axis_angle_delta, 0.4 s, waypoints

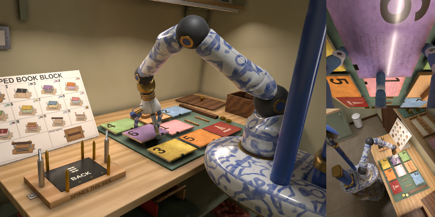R 513 60 56, -1 -30 -95, 85 -50 15, 95, tips 0 -69 146, 71 42 145, -13 8 147. Base. Camera -265 873 508, 64 -71 -31, -72 -69 8

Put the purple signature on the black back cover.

position: 0.0 0.0 3.3; rotation: -0.51 0.83 -0.24 0.1; gripper: 8.1; thumb: 0.0 0.7 0.2; index: -0.6 -1.0 0.3; middle: 0.0 0.0 0.0
base: 0.0 0.0 0.0
